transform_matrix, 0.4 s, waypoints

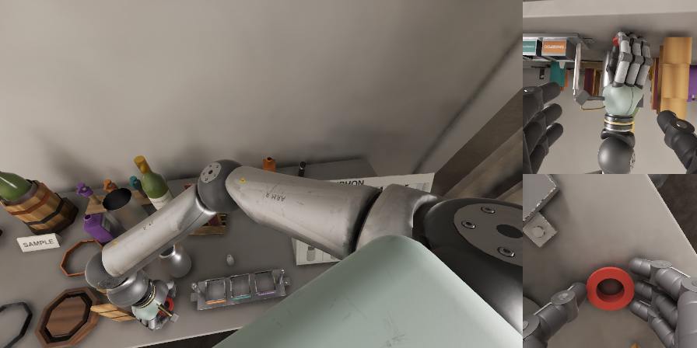R 376 147 19, 1 -1 -100, -56 83 -1, 43, tips 0 -31 145, 23 27 146, 0 30 147, -23 26 147. L 230 213 146, 77 -51 -39, 55 84 0, 94, tips 0 57 145, 23 -55 147, 0 -55 147, -23 -55 147. Base. Head -30 50. Camera 119 -35 784, 56 -32 -77, -50 -87 0
right matrix: -0.830 -0.557 0.009 0.376 -0.557 0.830 -0.010 0.147 -0.001 -0.013 -1.000 0.019; gripper: 0.043; thumb: 0.000 -0.031 0.145; index: 0.023 0.027 0.146; middle: 0.000 0.030 0.147; ring: -0.023 0.026 0.147
left matrix: -0.328 0.550 0.768 0.230 0.214 0.835 -0.506 0.213 -0.920 -0.002 -0.392 0.146; gripper: 0.094; thumb: 0.000 0.057 0.145; index: 0.023 -0.055 0.147; middle: 0.000 -0.055 0.147; ring: -0.023 -0.055 0.147
base: 0.000 0.000 0.000
head: -0.524 0.872

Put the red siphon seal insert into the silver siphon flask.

right matrix: -0.830 -0.557 0.009 0.376 -0.557 0.830 -0.011 0.147 -0.001 -0.014 -1.000 0.018; gripper: 0.044; thumb: 0.000 -0.032 0.145; index: 0.023 0.021 0.146; middle: 0.000 0.029 0.147; ring: -0.023 0.018 0.147
left gripper: 0.095; thumb: 0.000 0.058 0.145
